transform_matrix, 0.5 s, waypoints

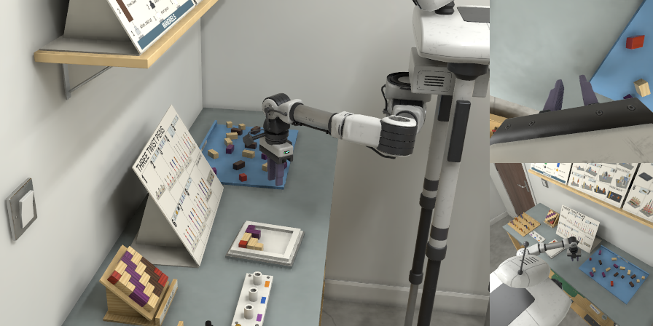R 601 182 921, -1 0 -100, 63 -77 -1, 31. Base. Camera 394 1886 1780, 16 -89 -43, -98 -18 1
matrix: 0.773 0.635 -0.006 0.601 0.635 -0.773 0.004 0.182 -0.002 -0.007 -1.000 0.921; gripper: 0.031
base: 0.000 0.000 0.000

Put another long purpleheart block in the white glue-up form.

matrix: 0.292 0.957 -0.010 0.597 0.957 -0.291 0.008 -0.010 0.005 -0.012 -1.000 0.917
